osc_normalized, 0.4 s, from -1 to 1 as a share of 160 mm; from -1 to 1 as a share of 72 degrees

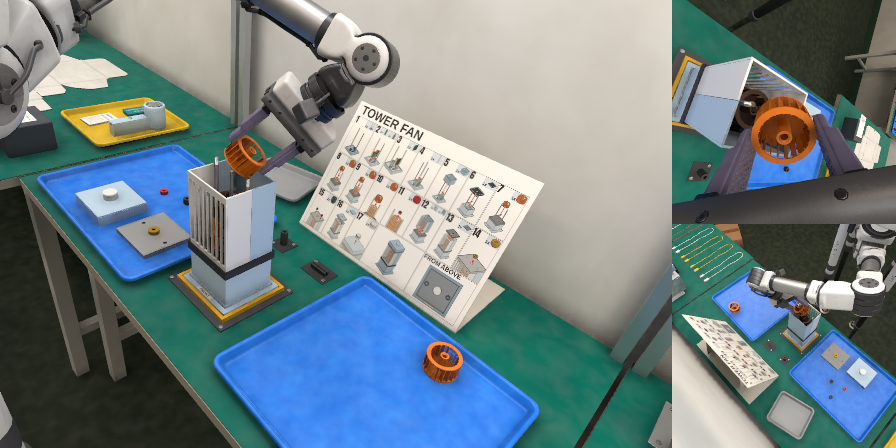R 552 -128 280, -34 62 -71, -35 61 71, 56. Base. Camera 36 -550 607, 74 38 -56, 52 -84 13

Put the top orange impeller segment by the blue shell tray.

[-0.017, 0.029, 0.032, -0.092, -0.051, 0.000, 0.05, 0.000, 0.000, 0.000]
